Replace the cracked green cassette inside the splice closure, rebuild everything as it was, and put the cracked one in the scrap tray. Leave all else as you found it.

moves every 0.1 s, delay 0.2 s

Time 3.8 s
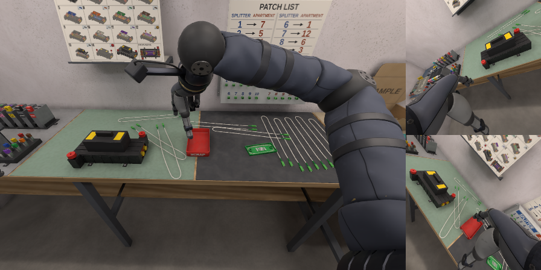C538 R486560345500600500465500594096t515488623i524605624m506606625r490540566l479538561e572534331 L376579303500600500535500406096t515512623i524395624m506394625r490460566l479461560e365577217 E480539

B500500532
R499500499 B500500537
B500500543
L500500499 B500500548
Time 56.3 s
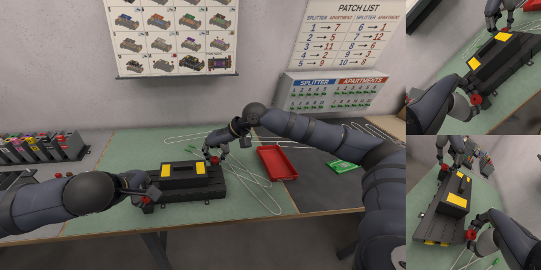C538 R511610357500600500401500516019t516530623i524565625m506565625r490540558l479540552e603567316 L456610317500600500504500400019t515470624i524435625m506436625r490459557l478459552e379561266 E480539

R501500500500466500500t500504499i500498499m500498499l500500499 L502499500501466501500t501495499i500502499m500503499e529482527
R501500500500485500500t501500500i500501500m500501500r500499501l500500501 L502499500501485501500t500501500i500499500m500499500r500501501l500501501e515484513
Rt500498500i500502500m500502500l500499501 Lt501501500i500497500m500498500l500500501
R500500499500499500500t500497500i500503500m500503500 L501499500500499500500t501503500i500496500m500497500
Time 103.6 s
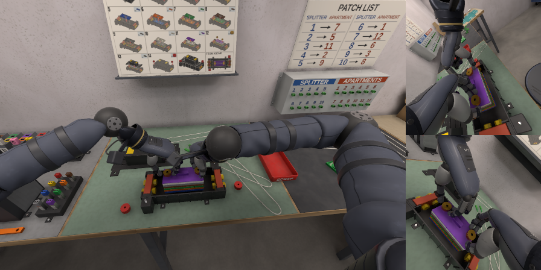C538 R495603338499600500471500596028t515526624i523569625m506569625r490540563l478539558e586557329 L470603336500600500401500488029t515475624i524431625m506432625r490460564l478461558e391562278 E480539

R500499500500526499500t499503500i500495500m500495500 L500499500500526500500t500497500i500504500m499500500
R501499500500502499500t500503500m500501500 L500499499501502500500t500497500i500499500m500499500
R501501499500474499500i500499499m500499499e526495493 L499500499500473501500i500499500
R500500499500455499500t501509497i499497498m500496498r500500498l500500498 L499500499500455501500i500502499m500503499e466498477
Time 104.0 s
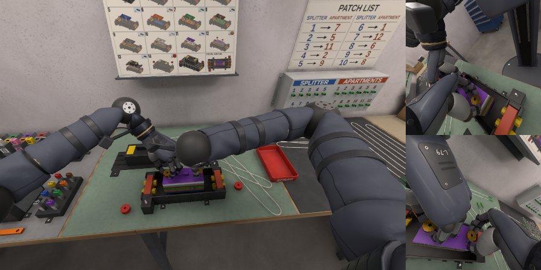C539 R495603338499600500520500598019t515529624i523564625m506563625r490540566l479539559e568554335 L470603336501600500407501537020t515471624i524435625m506435625r490460566l479461559e403564286 E480539

R501500499500450500500t500514496i499495498m500493498r500500497 L500500499500451500500t501492498i499507499m500506498r500500498l500499498
R502499500500452500500t500514495i499494498m500493497l501500497 L501499499500452500500t502485495i499510498m499509497r500500497l500500497
R501499500500455500500t499515495i499492498m500492497r500500497 L501499499501455500500t502484495m500509497l501500497e481482485
R501499500500457501500r500500497l501501497 L500499499501458499500t503483494i499509497m500509497r500500497l501500497
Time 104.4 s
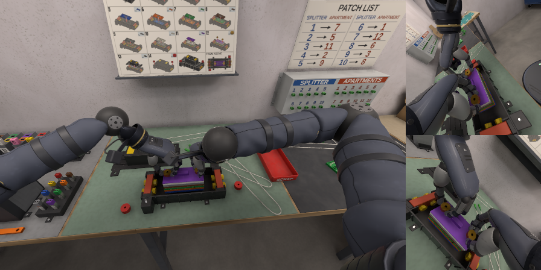C538 R496603338500600500459500591017t517532624i523564625m506563625r490540564l479539558e584552330 L470603336500600499403499475018t515469624i524436625m506436625r490460565l479461558e392563279 E480539

R501499500500458501500 L500499499500459499500r500500497e494491495
R501499500500459501500r500500497l500500498 L501499500500459500500l500500498
R501499500499459501500t499513496l500500498 L501499500500459500500r500500497l500500498
R501499500499459500500r500501497l500500498 L501499500500459500500
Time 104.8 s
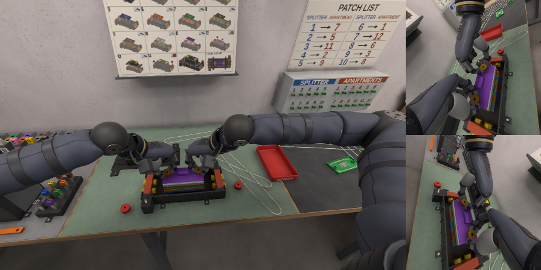C538 R496603338500600500409500542016t517532623i523563625m507564625r490540560l479540554e598553321 L470603336500600500443500418016t515468624i525437625m507437625r491460561l479461555e387556275 E480539

R501499501500459500500 L501499500500459500500m499508497r499499497l500499498
R500500501500457501500e485513510 L501499500500457500500
R501500500500453501500t498513496m499491496r499501499l500501499 L501499500500453500500e534496525
R501499500499456500500t499508498i500496499m500494498r500501499 L501499501500457500500t501490497i499505499m500505498
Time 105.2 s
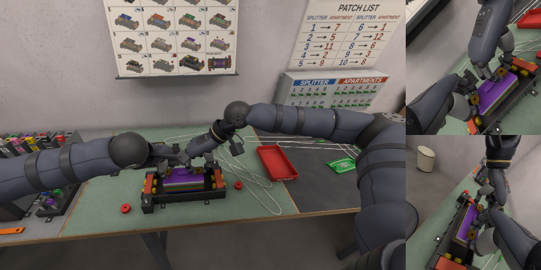C538 R496603339501600500401501489016t516532624i523563625m507564625r491541558l479540553e597554323 L470603336500600500494500400016t515468624i525437625m506438625r490459558l479460553e392556279 E480539

R500499500499473500500t500501500i500499500m500499500r500499500l500500501 L501499501500474500500t500498500i500501500m500501500r500500501
R500499500500490500500t501499500i500502500m501501500r500499501l500499501 L501499500500490500500t500501500i500498500m500498500l500501501
R501499500500497500500t501498500i500503500m500503500 Lt501501500i500496500m500497500
Rt500497500i500504500m500503500 L500500500t501502500i500496500m500496500
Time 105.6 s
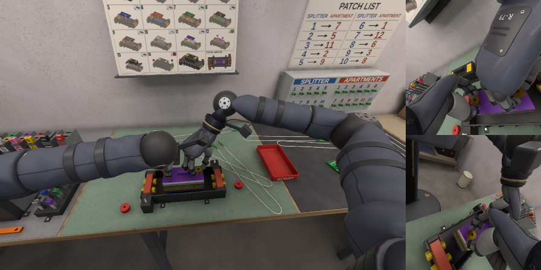C539 R496602338500600500418500443018t516531624i524564625m506564625r490541557l479540552e587557328 L470602336501600501542500409018t514470624i525437625m506437625r490459558l479460552e403554287 E480539

R500500500 L500500500499500500500t501502500i500497500
Ri500501500 Lt501502500
Rt500499500m500501500 L500500500m500498500
R500500499500509500500t499498500r500500503l501499502 L500500500500508500500t500502500r500500502l501500502
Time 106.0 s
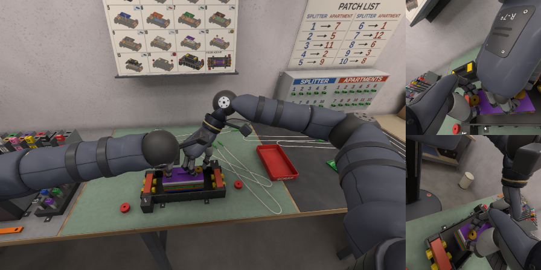C538 R496602339500600500419500441025t516528624i524568625m507568625r490540558l478540553e587557328 L470602336501600500543500410025t515473624i525432625m506433625r490459559l478461553e404554288 E480539

R500500499500529500500i500501500r500499504l501498503 L500500500500529500500i499499500
R500499500500544500500t499498500l501500505 L499500499500544500500r500499504l500499504e467497478
R500498499500545500500 L499499498500545500500t500501500r500500504l500500503
R500499498500542500500r500500502 L499499499501542500500r500499503l500500504
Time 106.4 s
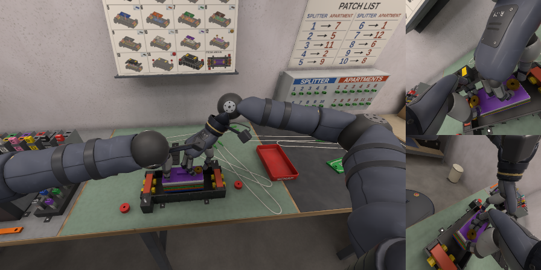C539 R496602339500600500406500467027t516527624i524568625m507568625r490540561l479538555e591557326 L470602336500600499516499401028t515474624i524432625m506432625r490459560l479461555e399555285 E480539

R500500499500541500500t500499500r500500502l500500502 L499501500500541499500r500500502e479499482
R500500500500540501500r500500502 L499500501500541499500r500500502
R499500500500540501500r500500502e496503503 L499499501500541499500e492499493
R499500500500541500500 L499500500500540499500r500501501
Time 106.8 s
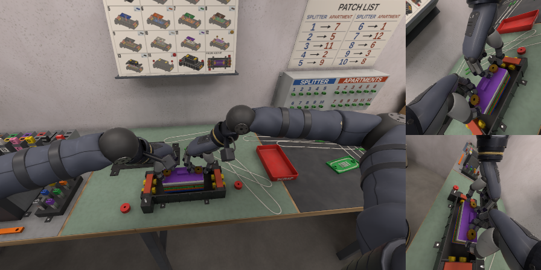C538 R496602338500600500405500530028t515526624i524569625m507568625r490539564l479539559e598554321 L470603336499600500454499411028t515475624i524431625m506432625r490459564l478461559e388554277 E480539

R499500500500541500500r500501501 L499499501500540499500r500501501
R499500501500542500500r500501501 L500500501500542500500
R499500500500545500500 L500501500500545500500
R499500500500547500500t500504501i500496501m500495500 L500501500500547500500t500496500i500504500m500505500
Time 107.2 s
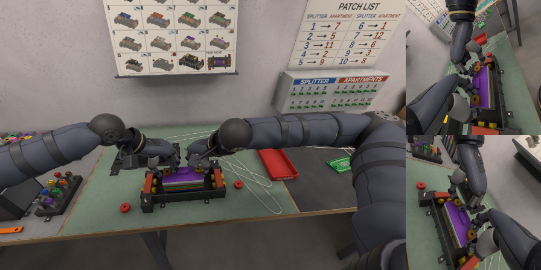C538 R496602338500600500439500579028t515525624i524569625m507568625r490540565l479539559e594554324 L470602336500600499411500454028t515475624i524431625m506432625r490460566l478461559e387556275 E480539

R499500500499549499500e447493521 L500500501501549500500
R499500500499546499500t500504500i500495500m500494500 L501500501501546499500i500504500m500505500
R500500500500528499500t500503500m500498500e469484508 L500500500500528499500t500497500i500504500m500500499e520502512
R501501499500504499500t500507498i500495499m500497499 L500500499500504500500t500497500i500505500m500499500
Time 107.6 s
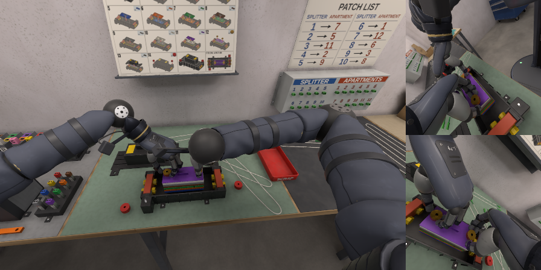C538 R495602338499600500513500599021t515528625i524565626m507564626r490540566l479539559e571554334 L470603337501600500405501530021t515471624i524435625m506436626r490460566l478461559e401562285 E480539

R501499499500477499500t501514496i499493498m499493497r500500497l500500498 L499499499500476501500t500497499i500501499m500503499
R501499499500457499500t501516495i499492498m499493497l501500497e543496486 L499500499500456501500t501490497i499504498m500507498r500500497l500500498
R501499500500450500500t500513496 L500500499500450501500t502484495i498508497m499510497l501500497
R501499500500451500500t500515495i499492497m500492496r500500497l501501497 L500499499500451500500r500500497
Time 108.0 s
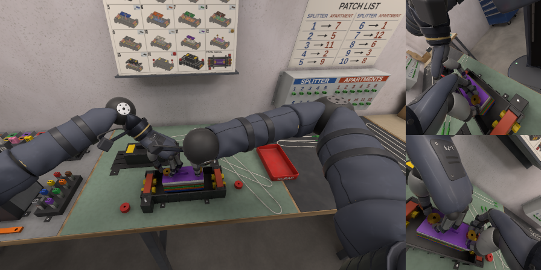C538 R495602338500600500497500600017t516531624i524563625m506563625r490540564l479539558e572550334 L470602336500600500401500514019t515470624i524436625m506435625r490460566l478461559e399562284 E480539

R501499500500454500500t499516495i498491497m500491496e540502480 L500499499501455499500i499508498m499510497r500500497l501499497
R501499500500457500500r500500497l500500498 L500499499501458499500t502484495r500500497e489483490
R501500500500459501500r500500497l500500498 L500500499500459500500r500500497l500500498e494493495
R501499500500460501500l500500498 L500500499500460500500r500500497l500500498
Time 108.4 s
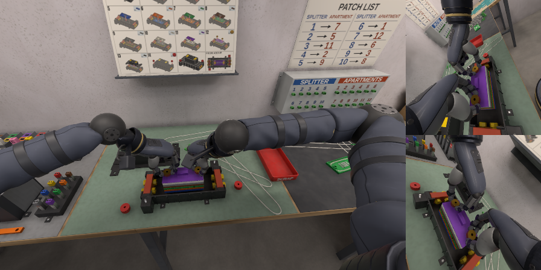C539 R495603338501600500433501574016t517532624i524563625m506563625r491540561l479540555e591552325 L470603336500600500416500446017t515469624i524436625m506437625r490460562l479460556e387559275 E480539

R501499501500460501500 L501500500500461500500
R501499501500461501500i499490497r499501498l500501498e501500499 L501500500500461500500m500509496r500499497l500499498
R501499501500461501500 L501499500500460500500
R501499501500459500500 L501500500500459500500
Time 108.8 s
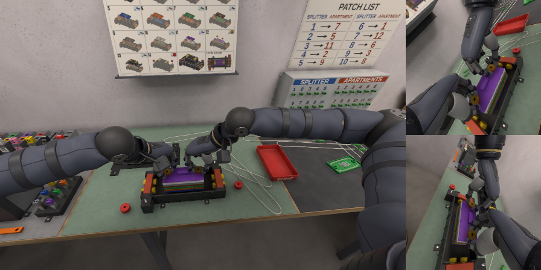C538 R496602338500600500401500516016t516532624i523563625m506563625r490540558l479540553e598551321 L470602336500600500467500406017t515469624i524437625m505437625r490460558l479460553e389554277 E480539

R501499501500455500500e479517513 L501500500500455500500r499499499l500499499
R500500501499453500500t499511497i499493498m500493498r500501499l500501499 L501500501500454500500t501488496i499506498m500506497r500499499
R500499501499467501500t500504499i500498499m500497499r500501500l500501500 L500499501500469500500t500496499i500502499m500502499r500499500
R500499500500490501500t500499500i500501500m500501500r500500501l500500501 L500499500500490500500t500501500i500499500m500499500r500501501l500501501
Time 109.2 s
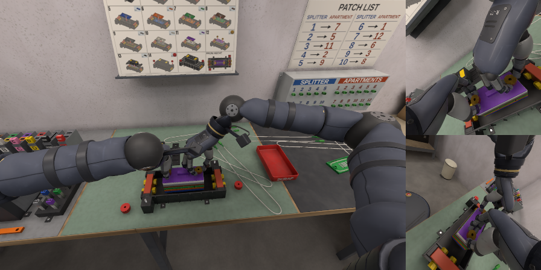C538 R496602339500600500412500452016t516532624i524563625m506564625r490541557l478541551e589557327 L470602336501600500532500405017t515469624i524437625m506437625r490459557l478458552e401554286 E480539

R501500500500519500500t500498500i500502500m500502500r500499501l500499501 L500500499499518500500t501501500i500497500m500498500e486496492
R501499499500541499500t500497500i500503500m500503500 L500500499499540500500t501502500i500495500m500496500
R500499499500546500500t500496500i500504500m500503500 L499499499500546500500t500502500
R499500500500543501500m500502499e519489488 L499500500500544500500t500502500m500497500e471502478
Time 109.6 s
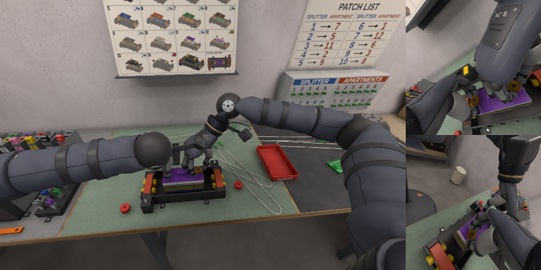C538 R496602339501600500404501470022t516530624i524566625m506567626r490541558l478541552e593556325 L470602336500600500513499401022t515472624i524435625m506435625r490460558l478459552e397554284 E480539

R500500500500541500500i499502500 L499500500500542500500t500502500i500499501m500498500r500500502l501501502e477497481
R500499499500540500500t500498500r500500503l501500502 L499500500500541499500t500502500i500499501r500499505l501502503e483496485
R499499499500541501500r500500504l501498503e498503502 L500499500500541499500l501501505
R499500500500541501500l501499505 L499499501501541499500r500500503
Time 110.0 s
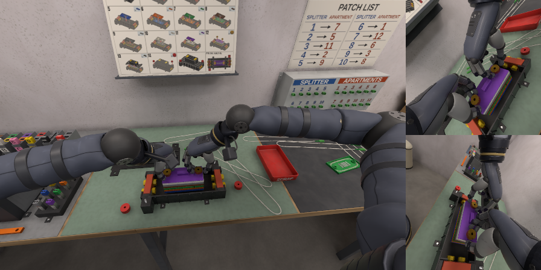C538 R496603338500600500405500532027t516526624i524569625m506569625r490540558l478540553e598552321 L470603336499600499451499413027t515474624i524432625m506432625r490460560l478460554e387553276 E480539

R499500500500541500500r500501504 L499500501500541499500r500500502l500500503
R499500500500542500500r500501504l500500503 L500500501500541499500r500500502
R499500500500545500500e464498520 L500500501500544499500r500500502l500500502e517529513
R500500500500547500500t500503500i500496500m500496500r500499503l500500502 L500500501500548500500t500497500i499505500m501504500r500501502
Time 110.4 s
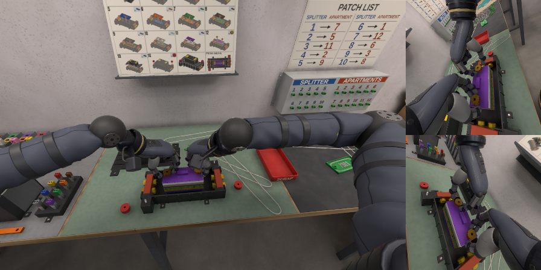C538 R496602338500600500436500577028t515525624i523569625m506569625r490541563l479539557e594554324 L470602336499600500413499450028t515475624i524432626m506432625r490459563l479461558e387556275 E480539

R499500500499550499500t500504500i500495500e447499522 L500501500500551500500t500496500i499506500r500501502
R499500501499549499500i500495500m500496500 L500500500501548500500i500506500m500505500
R500500500500532499500t499504500i500495500m500496500 L500500500501532500500t500497500i500501499m499500500
R500500499500510499500t500499500m500496500e488493503 L500500500500510500500t500497500m500499500e510500507
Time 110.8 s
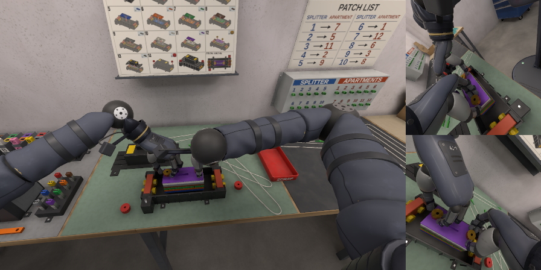C538 R495603338499600500502500600022t516528624i523565626m506566625r490540566l479539559e577554332 L470603336500600500402500520022t515472624i524435626m507435625r490460566l478461560e397564282 E480539

R500500499500482499500t500505499i500497499m500499499r500500499 L499500500500481500500t500498499i499504499m500502499
R501501499500459499500t501510497i499495498m500497498r500500497l500500497 L499500499500459501500t500493498i499507499m500505498r500499498l501500498
R501500499500451500500t501514496i499494498m500497498l501500497e550497481 L500499498500451500500t501491497i499508498m500506498r500500497
R501500500500451500500t501515495i499492497m500495498r500500497 L500500500501451500500t501489497i499509498m500508498l501500497e471491478
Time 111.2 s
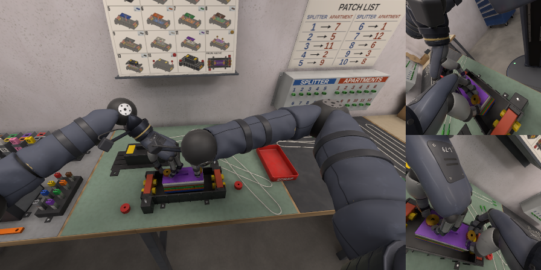C539 R495602338500600500501500600019t516529624i524563626m506563625r490540566l479539559e571552334 L470603336500600500402500518020t515470624i524436625m506435625r490460566l478461560e400565285 E480539

R501500500500453500500t500515495i499491497m500494498r500500497l501501498 L499500500500453500500t502488497m500508498r500500497
R501500500500455500500r500500497l501500498 L499500500500456500500t502486496i498509498m500508497r500500497l501500497
R501500500500457500500t500515496i498490497m500492498r500500497l500500498 L500500500501457500500t502485495i498510497r500500497e494493495
R501500500499458501500i498489497r500500497l500500498 L500500500501458500500r500500497l500500498
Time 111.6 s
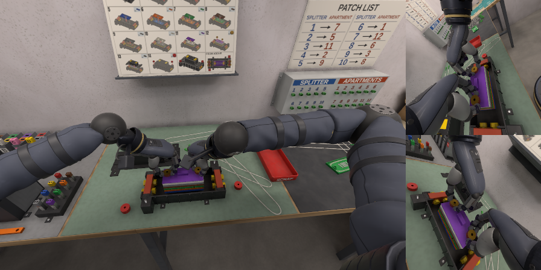C538 R496603338500600500435500576017t516532623i524563625m506563624r490540562l479540556e591551326 L470603336500600499414499449016t515468623i524438626m506436625r490460563l479461557e388562276 E480539

R501500501499459501500 L500500500500459500500r500500497l500500498
R501500501500459501500m499491497r500501497l500501498 L500500500500459500500l500500498
R501500501500459500500 L500500500500459500500
R500500501500458500500e486519509 L500500500500458500500r499499498l500499498
